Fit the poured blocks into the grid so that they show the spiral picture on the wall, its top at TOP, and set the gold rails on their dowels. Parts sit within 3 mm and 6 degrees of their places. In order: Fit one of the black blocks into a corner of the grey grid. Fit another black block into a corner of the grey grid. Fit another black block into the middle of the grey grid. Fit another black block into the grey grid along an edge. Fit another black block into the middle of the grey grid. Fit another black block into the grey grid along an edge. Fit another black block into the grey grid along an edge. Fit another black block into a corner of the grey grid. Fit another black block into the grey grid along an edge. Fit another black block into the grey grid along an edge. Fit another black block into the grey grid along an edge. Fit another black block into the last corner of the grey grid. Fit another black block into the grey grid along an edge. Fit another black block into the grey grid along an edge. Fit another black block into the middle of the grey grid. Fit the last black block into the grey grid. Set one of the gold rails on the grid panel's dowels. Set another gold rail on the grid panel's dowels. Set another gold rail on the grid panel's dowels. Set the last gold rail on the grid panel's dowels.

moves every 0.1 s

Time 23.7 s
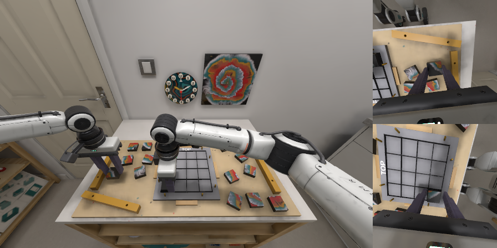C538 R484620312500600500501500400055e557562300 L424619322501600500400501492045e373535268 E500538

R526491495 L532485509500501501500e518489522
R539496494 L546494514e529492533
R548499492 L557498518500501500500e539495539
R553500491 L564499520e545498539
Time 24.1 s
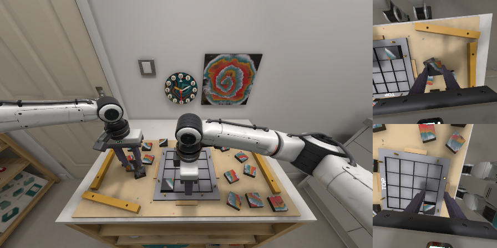C538 R502618309500600501501501400062e572562299 L445616329499600499400499494045e385531282 E500538

R555500490 L566500520501502499500e551500537
R555500490e553496480 L566500520e555502533
R554500491e551494476 L566500521501501500500e558505527
R554500491e550494472 L566500521501501500500e561506523
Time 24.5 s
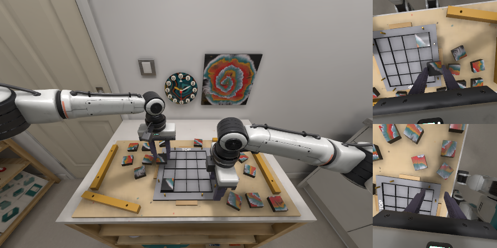C538 R523618305500600501501501400062e596561290 L470616337499600500400499495045e410532297 E500538

R555500490 L565500520500502499500e563507517
R554501490 L565501521501502499500e566509511
R553502490 L565502521e570514505
R549504491 L559504519501501500500e569516497
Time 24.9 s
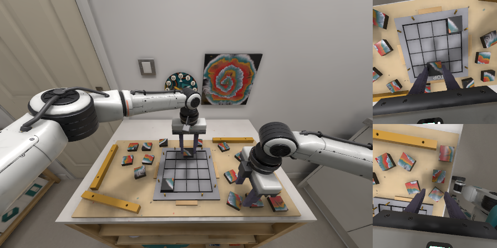C538 R549619300500600501501501400062e616558274 L502617346500600499400500498045e440536302 E500538

R541505493 L549506516e564516491
R529505495 L534506512502501499500
R516504498 L517505507
R506503499 L505503505
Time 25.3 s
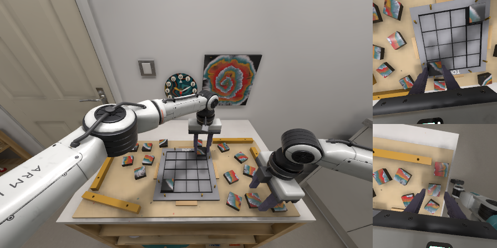C538 R560622299500600500501500400062e625555262 L515620350500600500400500499045e461543299 E500538

R502501500 L501501503
L500500501
hold
hold
hold
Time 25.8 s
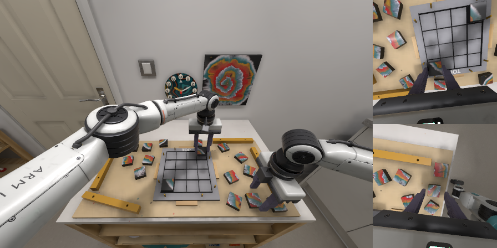C538 R560622299501600500501500400062e625555261 L515620350500600500400500499045e462543298 E500538

hold
L499500501
hold
hold
hold
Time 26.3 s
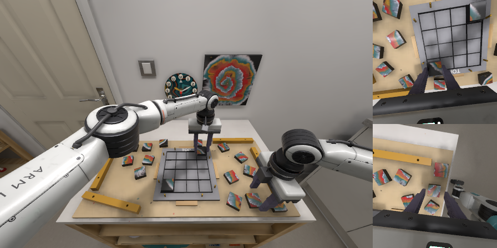C538 R560622299501600500501500400062e625555261 L515620351500600500400500499045e462543298 E500538

R500508501500499500500 L501506500
R500515503500498500500 L501512499
R500516503 L501514499
R499513501 L500512500500501500500
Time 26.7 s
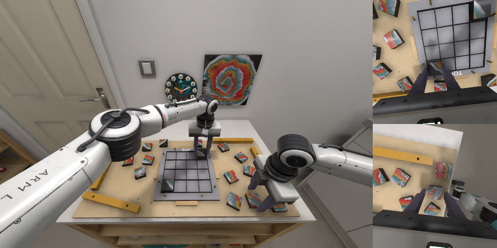C538 R560628300501600500503500400062e624557262 L515625350500600500400500499045e462546298 E500538

R500509500 L500508500
R500506500 L500504500
L500502500
hold
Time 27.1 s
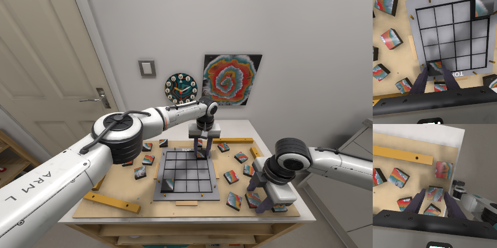C538 R560630300501600500503500400062e624558262 L515627351500600500400500500045e463547298 E500538

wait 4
L501500499
hold
hold
R500500500500500500477 L500500500499500500510
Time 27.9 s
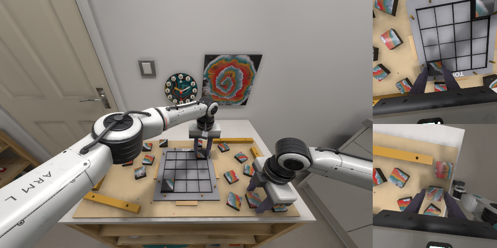C538 R560630300501600500503500400062e624558262 L516627350500600500400500500045e463547298 E500538

hold
hold
hold
hold
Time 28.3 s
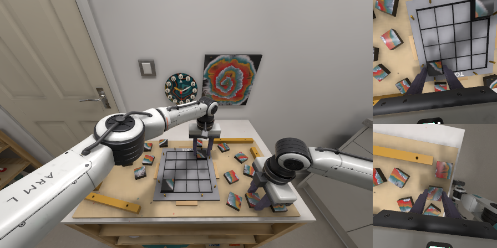C538 R560630300501600500503500400045e624558262 L516627350500600500400500500055e464548297 E500538

hold
R500499500 L500499500
R500492500500500501492 L500495500
R500483500 L499490500
R497475501500502500500 L496485500
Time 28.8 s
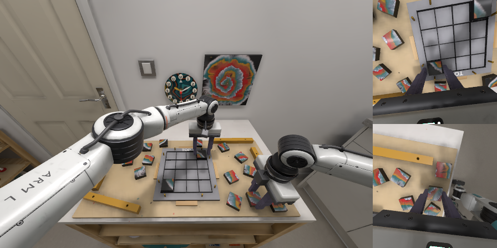C538 R560626300500600500503500400045e625557261 L515625350500600500400500500055e463546298 E500538

R493472504500505500500 L491484502500500500507
R482480510499511500500 L477488504
R471490516499519500500 L462494506
R460496521500526499500 L448498508
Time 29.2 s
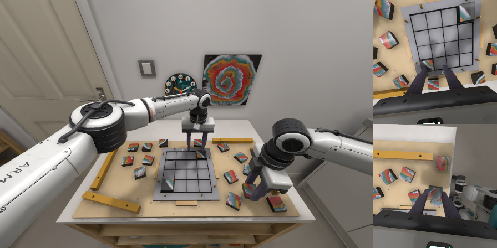C538 R552617304500600499486499401045e619556270 L506619352500600500400500499055e451542301 E500538

R454499525500530500500 L441500508
R452500526500531500500 L438500509500499500500
R452500527501532500500 L437500509
R452500527501532500500e455503532 L437500509e457487496
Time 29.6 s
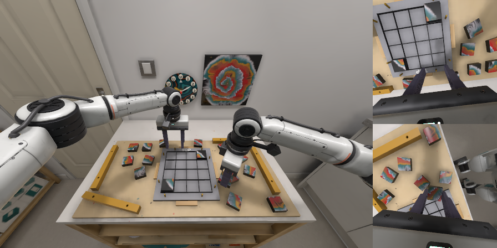C538 R532617315500600499443500418045e600561287 L479619356500600501400500499062e427541302 E500538

R451500526501532500500e454501527 L437500509e464487492
R451500526501532501500e452501523 L437499509e464495491
R452500527501532501500 L437500509e466500490
R452501527501532500500 L437501509499499500500e471501490
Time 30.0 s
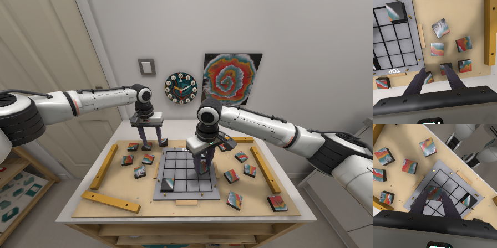C538 R513616325500600499414500449045e579560298 L455618359500600500400500499062e411537298 E500538

R454503526501531500500 L439503509
R460506522501527501500 L447505507
R468506518501522501500 L459506506
R481505511501513501500 L475505504
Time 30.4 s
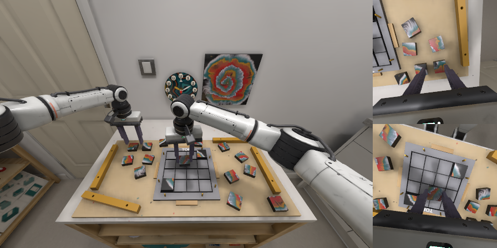C538 R495618335500600499401500490045e559559301 L430620362501600499400501498062e402539294 E500538

R492504506501506501500 L488503502
R498503503
hold
hold
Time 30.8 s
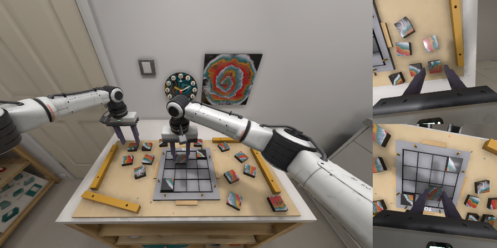C538 R491619337500600500400500499045e556560301 L425621363500600499400500498062e401540294 E500538

L500500500
R500501500 L500501500
R500506499 L500508500500498500500
R500512499500501500500 L500514500500497500500
R500514500 L500516500500497500500
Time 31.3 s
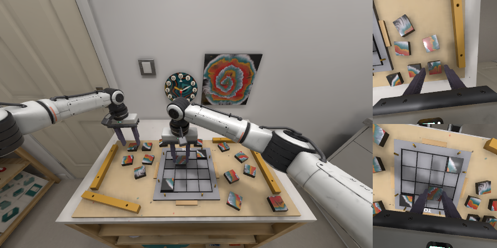C538 R490621337500600500400500499045e556561300 L425623363500600499400500496062e402542294 E500538

R500511501 L500513501
R500508500 L500509501
R500505500 L500506500
hold
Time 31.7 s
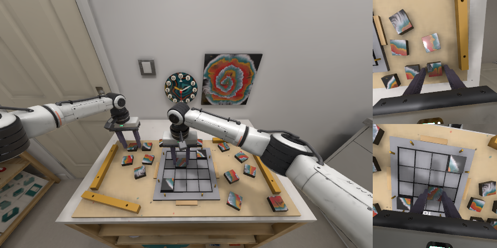C538 R490626337500600500400500500045e556563300 L425629363500600500400500494062e402544294 E500538

hold
hold
R500500500500500500510 L499500500500500501477
hold
hold
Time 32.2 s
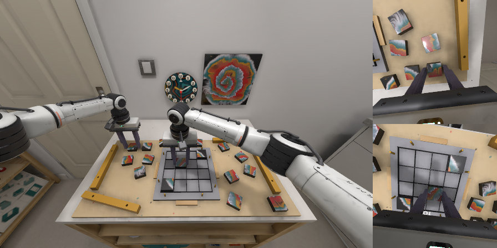C538 R491626337500600500400500500045e556563300 L425629363499600500400499494046e402544294 E500538

hold
hold
hold
R500498500 L501495500500500500492
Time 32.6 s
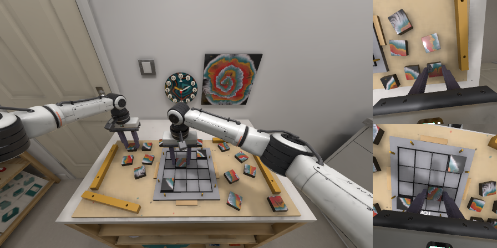C538 R490626337500600500400500500055e556563300 L425629363499600500400499494045e402544294 E500538

R500493500 L501487500
R502487500501498500500e500497502 L501478500501501500500e496486498
R505484501501496500500e505491503 L503472498500503500500e495482497
R515486502500488500507 L511475494500509500500e497484498
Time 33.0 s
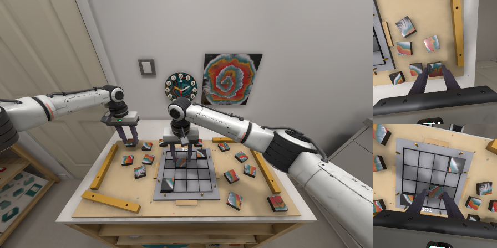C538 R492620337500600501400500494055e557561301 L427619363499600500400499498045e401539293 E500538

R529491504500476500500 L521485489499518500500
R544497506500465500500 L530495485499527500500
R555499508500456499500 L539499481500534499500
R560500509499451499500 L543500478500537499500
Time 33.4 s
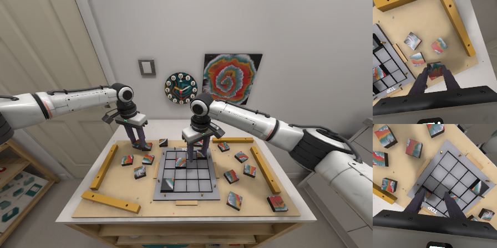C538 R509619340500600501414500450062e573559299 L438616357500600500406499534045e401536293 E500538

R561500509499449499500 L543500477499538500500e508495503
R562500509500449500500 L543500478499539500500
R562500509500448500500 L544500478499539500500
R561501509500449500500e537490483 L544501478500538500500
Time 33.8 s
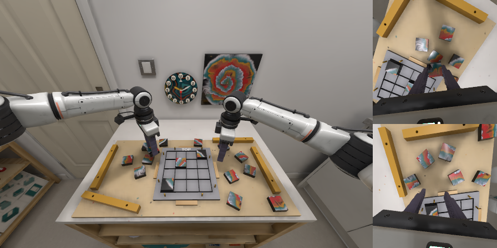C538 R536619344499600500473500404062e592557293 L457616347499600500441500580045e405535295 E500538

R560502509500449499500 L542503478500538499500
R555503508500453499500 L539504480499534499500
R547505506500461499500 L532506483499529500500e517502506
R533506505500472500500 L523506488500521500500e513499504
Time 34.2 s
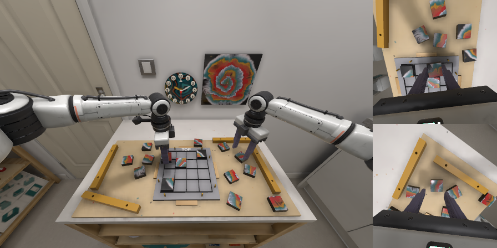C538 R562620347500600500544500410062e604554286 L475619338499600500492500600045e413536298 E500538

R518505503500484500500 L513504494500511499500e507500502
R507503501500493499500 L504503498500504499500e502502501
hold
L500500500500500500500
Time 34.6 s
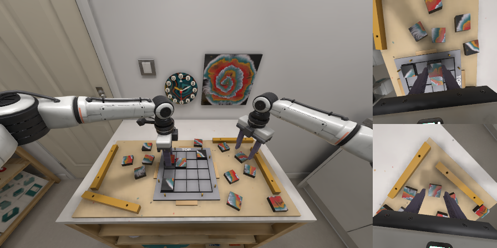C538 R565622348500600500553500415062e606554285 L478620337500600500499500600045e415537299 E500538

hold
hold
R500507500500501500500 L500506501
R499514500 L500512501
